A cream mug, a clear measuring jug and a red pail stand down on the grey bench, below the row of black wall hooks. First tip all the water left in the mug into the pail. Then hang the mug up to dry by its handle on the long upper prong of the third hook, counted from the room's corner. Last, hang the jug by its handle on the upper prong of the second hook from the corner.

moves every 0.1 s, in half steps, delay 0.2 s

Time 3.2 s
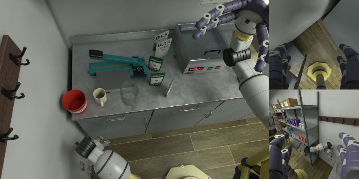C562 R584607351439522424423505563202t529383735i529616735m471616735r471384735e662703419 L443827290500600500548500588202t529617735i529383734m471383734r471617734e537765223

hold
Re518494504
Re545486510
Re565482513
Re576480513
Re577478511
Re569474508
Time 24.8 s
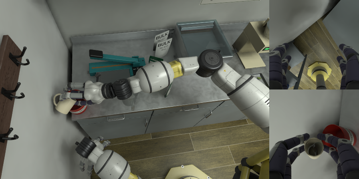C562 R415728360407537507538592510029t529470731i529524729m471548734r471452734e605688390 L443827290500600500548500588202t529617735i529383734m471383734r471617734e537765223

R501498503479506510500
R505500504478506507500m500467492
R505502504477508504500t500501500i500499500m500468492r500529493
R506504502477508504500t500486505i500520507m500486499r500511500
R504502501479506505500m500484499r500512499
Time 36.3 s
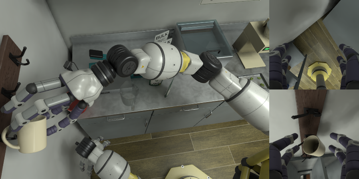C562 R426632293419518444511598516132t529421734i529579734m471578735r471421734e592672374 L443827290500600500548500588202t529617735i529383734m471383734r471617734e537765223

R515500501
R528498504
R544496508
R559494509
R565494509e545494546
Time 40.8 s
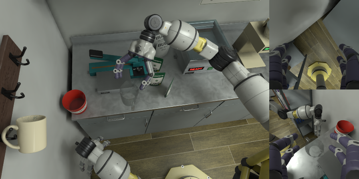C562 R502717380467564431410500544132t529421734i529579735m471579735r471421734e640699412 L443827290500600500548500588202t529617735i529383734m471383734r471617734e537765223

Re517460506
Re513456505
Re514456503
R500500500e512458502
Re513456500
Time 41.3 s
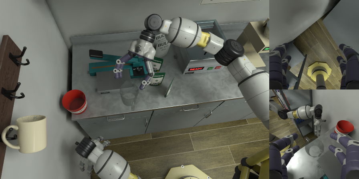C562 R503716380466564431410501544132t529421734i529579735m471579735r471421734e643687413 L443827290500600500548500588202t529617735i529383734m471383734r471617734e537765223

Re509454499
R502500501502500501500e505456498
Re507472498
hold
hold
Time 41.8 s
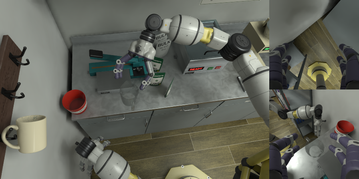C562 R502717380466564431410500544132t529421734i529579735m471579735r471421734e645677413 L443827290500600500548500588202t529617735i529383734m471383734r471617734e537765223

hold
hold
R500508500
R498518499
R499536497
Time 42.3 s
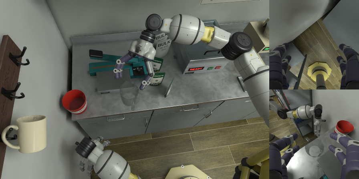C562 R502717380466564431410500544132t529421734i529579735m471579735r471421734e645677413 L443827290500600500548500588202t529617735i529383734m471383734r471617734e537765223

R497552497
R497562497497500501500e505522504
R497566497e505526504
R499562497e501528504
R499556497e503528503
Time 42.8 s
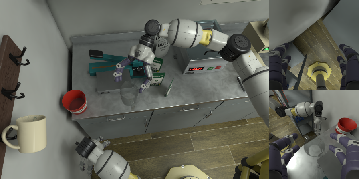C562 R502729379466564431410500544132t529421734i529579735m471579735r471421734e646683414 L443827290500600500548500588202t529617735i529383734m471383734r471617734e537765223

R497550497e499522502
R498548495e504518501
R498544495
R499540497
R498530499
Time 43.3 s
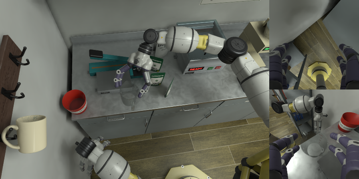C562 R501744378466564431410500544132t529421734i529579735m471579735r471421734e646689414 L443827290500600500548500588202t529617735i529383734m471383734r471617734e537766223

R501524498
hold
R500504500
hold
hold
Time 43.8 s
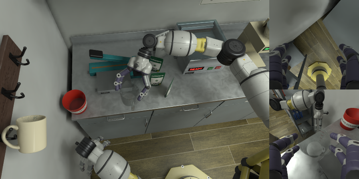C562 R501749378466563431410500544132t529421734i529579735m471579735r471421734e646692414 L443827290500600500548500588202t529617735i529383734m471383734r471617734e537765223

Rt500505500i500495500m500495500r500505500
hold
Ri500495500m500495500r500506500
Rt500502500i500495500m500495500r500505500
Ri500495500m500495500r500505500
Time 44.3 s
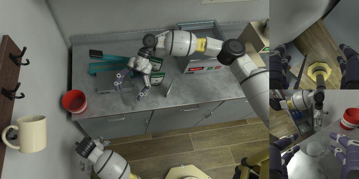C562 R501749378466564431410500544123t529426734i529574734m471574734r471425734e646691414 L443827290500600500548500588202t529617735i529383734m471383734r471617734e537765223

Rt500502500i500495500m500495500r500505500
Rt500505500i500495500m500495500r500505500
Ri500495500m500495500r500505500
Rt500505500i500495500m500495500r500505500
Rt500505500i500501500m500495500r500505500
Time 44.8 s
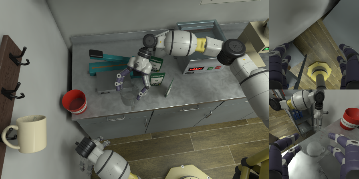C562 R501749378466564431410500544113t529429734i529568734m471568734r471432734e646691414 L443827290500600500548500588202t529617735i529383734m471383734r471617734e537765223

Rt500505500i500501500m500495500r500505500
Rt500502500i500496500m500497500r500503500
Rt500506500i500486499m500489499r500510499
Rt500511499i500479498m500481498r500517498
Rt500514499i500478498m500479498r500520498
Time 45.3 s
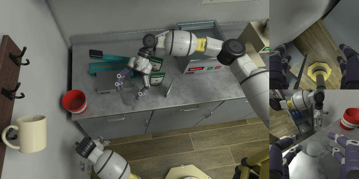C562 R501749378466564431410500544109t529433734i529568735m471565735r471436734e646691414 L443827290500600500548500588202t529617735i529383734m471383734r471617734e537765223

hold
hold
R500488500
R500476500
R498456499
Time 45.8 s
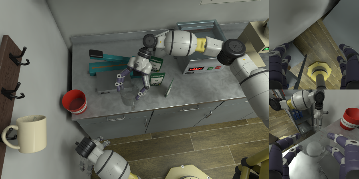C562 R501749378466564431410500544106t529434734i529566735m471563735r471437734e646691414 L443827290500600500548500588202t529617735i529383734m471383734r471617734e537765223

R497440497498502499500e501470498
R486422486495508496500
R475412476491514495500
R465406468490516492500
R463402467488518493500e484458490
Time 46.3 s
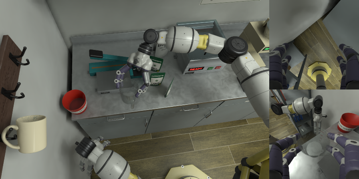C562 R499734376464562431412503548106t529434734i529566735m471563735r471437734e645684414 L443827290500600500548500588202t529617735i529383734m471383734r471617734e537765223

R464400464488518493500e489456490
R464400464487520495500e493458491
R462398465485520494500e491458488
R462404465486520493500
R462400465488520493500
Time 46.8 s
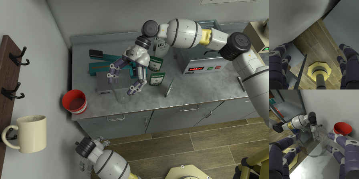C562 R488705366456557431424516562106t529434734i529566735m471563735r471437734e641673411 L443827290500600500548500588202t529617735i529383734m471383734r471617734e537765223

R462398463487520495500
R464398465487520495500e492452482
R464402465487520495500
R462400465487520495500
R462398463487522495500
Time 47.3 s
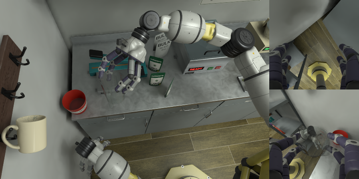C562 R478682358448553433436529572106t529434734i529566735m471563735r471437734e636660405 L443827290500600500548500588202t529617735i529383734m471383734r471617734e537765223

R462398463487522495500e487444472
R464400464487520495500e486440467
R462398463487520495500e483444464
R460400464488522493500e480446461
R462398463488522493500e479444458
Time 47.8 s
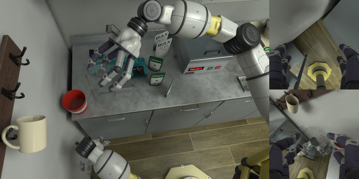C562 R468655348440549437452542577106t529434734i529566735m471563735r471437734e631646396 L443827290500600500548500588202t529617735i529383734m471383734r471617734e537765223

R462400463487522495500e480442455
R462400465487522495500e480444450
R460400464487522495500e476446444
R456402463489520496500e468446435
R450416462491518497500
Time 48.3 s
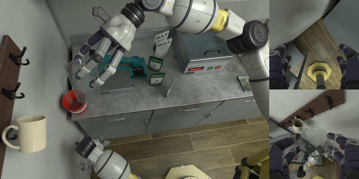C562 R456626338432547444473556579106t529434734i529566735m471563735r471437734e623631382 L443827290500600500548500588202t529617735i529383734m471383734r471617734e537765223

R438446471492514499500
R433480480496510501500
R444500490
R463504495
R485502501
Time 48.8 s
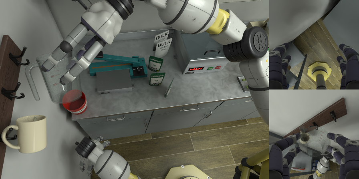C562 R443614332429546447483561577106t529434734i529566735m471563735r471437734e607626363 L443827290500600500548500588202t529617735i529383734m471383734r471617734e537765223

hold
hold
hold
R492506497
R482512496499502502500
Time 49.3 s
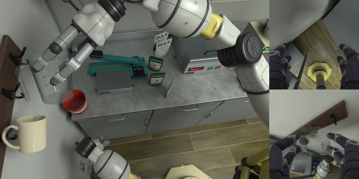C562 R440614332428545448483561577106t529434734i529566735m471563735r471437734e606627363 L443827290500600500548500588202t529617735i529383734m471383734r471617734e537765223

R472520494
R470522495
R468524495499500504500
R468526495
R474526497497500503500
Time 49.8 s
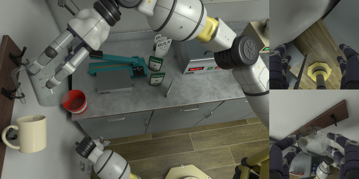C562 R434618330427545448482561577106t529434734i529566735m471563735r471437734e601630360 L443827290500600500548500588202t529617735i529383734m471383734r471617734e537765223

R480526497496500505500
R487530502496498505500
R490528505496498505500
R490528503494498504500
R492524499494496504500
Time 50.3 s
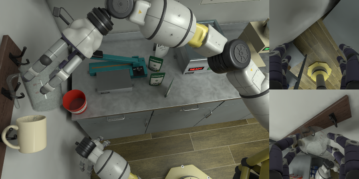C562 R428626330426540446479562576106t529434734i529566735m471563735r471437734e599636362 L443827290500600500548500588202t529617735i529383734m471383734r471617734e537765223

R492522497494496504500
R492520499494496504500
R492518499494496504500
R491518501494496504500
R490520498494496504500
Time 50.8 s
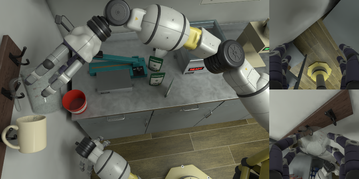C562 R426631329426536442475564572106t529434734i529566735m471563735r471437734e597643365 L443827290500600500548500588202t529617735i529383734m471383734r471617734e537765223

R490518498
R492514497497498503500e495510502
R494508498497498503500
R498506499
R499502502
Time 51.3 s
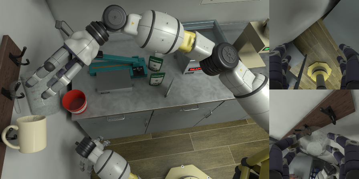C562 R423636329427531439470566569106t529434734i529566735m471563735r471437734e596647366 L443827290500600500548500588202t529617735i529383734m471383734r471617734e537765223

hold
hold
Rt500510499i500484498m500485498r500514498
Rt500503500i500495500m500495500r500505500
Rt500499500i500501500m500501500r500499500
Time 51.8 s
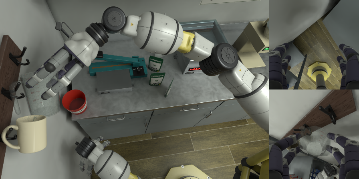C562 R423636329427530439470566569106t529434734i529566735m471563735r471437734e596648367 L443827290500600500548500588202t529617735i529383734m471383734r471617734e537765223

Rt500497500i500503500m500503500r500497500
Rt500495500i500505500m500505500r500495500
Rt500483500i500517500m500519500r500481500
R500500500t500480500i500520500m500523500r500477500
Rt500486500m500517500r500483500
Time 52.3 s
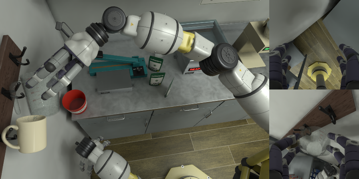C562 R423636329427530439470566569115t529429734i529570735m471568735r471432734e596648367 L443827290500600500548500588202t529617735i529383734m471383734r471617734e537765223

Ri500506500
hold
hold
hold
hold
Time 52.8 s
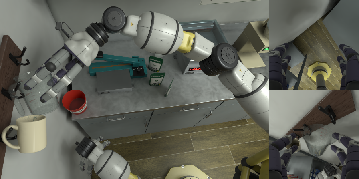C562 R423636329427530439470566569150t529412735i529588735m471587735r471412735e596648366 L443827290500600500548500588202t529617735i529383734m471383734r471617734e537765223

hold
hold
hold
hold
hold
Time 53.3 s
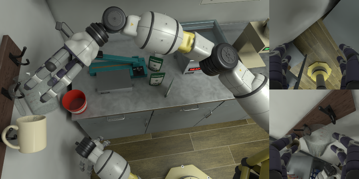C562 R423636329427530439470566569150t529412735i529588735m471587735r471412735e596648366 L443827290500600500548500588202t529617735i529383734m471383734r471617734e537765223

hold
hold
hold
R504494508
R509486516
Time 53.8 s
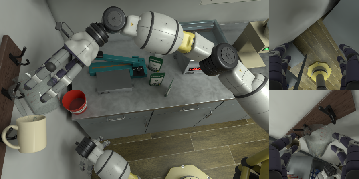C562 R423636329427530439470566569150t529412735i529588735m471587735r471412735e596648366 L443827290500600500548500588202t529617735i529383734m471383734r471617734e537765223

R514476531
R520468539
R521464542
R524462545
R533466544
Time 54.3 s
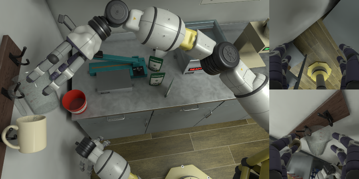C562 R427630337427530439470566569150t529412735i529588735m471587735r471412735e597646367 L443827290500600500548500588202t529617735i529383734m471383734r471617734e537765223

R544470544
R564478540
R578484533e584484580
R581490528e587486577
R571494522
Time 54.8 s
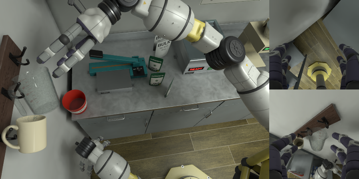C562 R438623346427531439471566569150t529412735i529588735m471587735r471412735e610642379 L443827290500600500548500588202t529617735i529383734m471383734r471617734e537765223

R550498514
R531502509
R514502503
hold
R499500497
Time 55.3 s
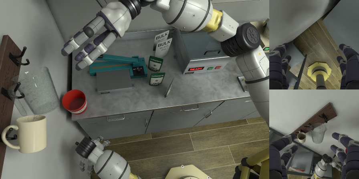C562 R452622351426530440470566569150t529412735i529588735m471587735r471412735e623641389 L443827290500600500548500588202t529617735i529383734m471383734r471617734e537765223

hold
hold
hold
hold
hold
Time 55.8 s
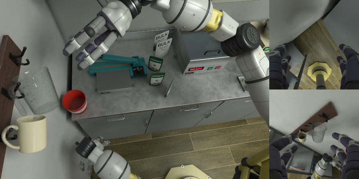C562 R453622351427530439470566569150t529412735i529588735m471587735r471412735e622641388 L443827290500600500548500588202t529617735i529383734m471383734r471617734e537765223

hold
hold
hold
hold
hold
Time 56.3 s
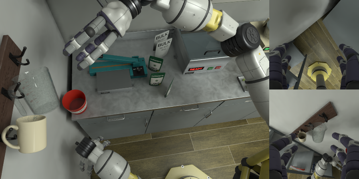C562 R452622351427530439470566569150t529412735i529588735m471587735r471412735e622641388 L443827290500600500548500588202t529617735i529383734m471383734r471617734e537765223

hold
hold
hold
hold
hold
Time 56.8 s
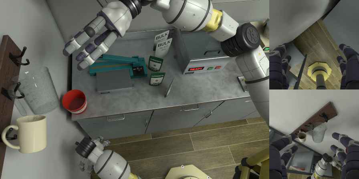C562 R452622351427530439470566569150t529412735i529588735m471587735r471412735e622641388 L443827290500600500548500588202t529617735i529383734m471383734r471617734e537765223

done
